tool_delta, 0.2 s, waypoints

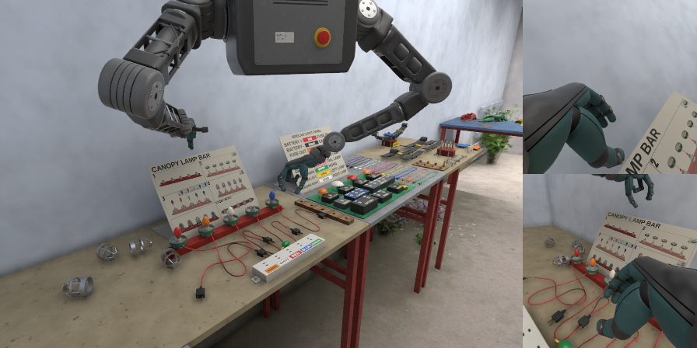R 93 401 1005, -27 89 -38, -92 -11 38, 34, tips 15 22 124, 24 72 125, 7 71 125, -10 40 66. L -273 256 1162, -6 82 57, 10 57 -81, 42, tips 15 -18 124, 24 -75 125, 6 -75 126, -10 -40 66. Base. Camera 588, -1 32 95, 100 2 0

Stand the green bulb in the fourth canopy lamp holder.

R491497558511508492499t500500500i500499500m500500499r500500500 L500500500500500500501t500501500i500500500m500500500r500500499 B500500500
